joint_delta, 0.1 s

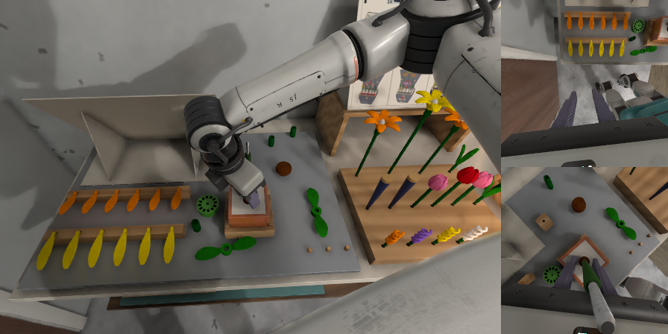R joints 100 22 -114 106 -94 82 153, 428 -135 875, 10 -26 -96, -94 -35 0, 38. L joints 159 62 -135 121 -57 93 38, 335 300 1103, 0 0 -100, -17 -99 0, 38. Torso joints 368. Base. Head -22 49. Camera 142 -29 1333, 61 -24 -76, -37 -93 0

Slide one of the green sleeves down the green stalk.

R542504528520531536472500 B500500500 E500500
